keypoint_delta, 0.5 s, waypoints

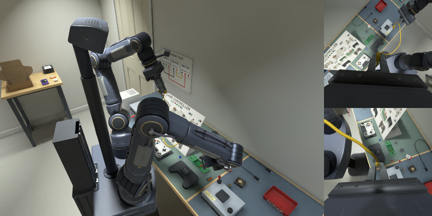R 180 668 572, -21 79 57, 94 0 34, 11. L -6 408 762, 38 91 -13, -32 0 -95, 11. Base. Camera 980, -1 56 83, 100 2 0

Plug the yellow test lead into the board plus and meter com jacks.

R501500500510500505489500497 L501500500503500511496500490 B502617621
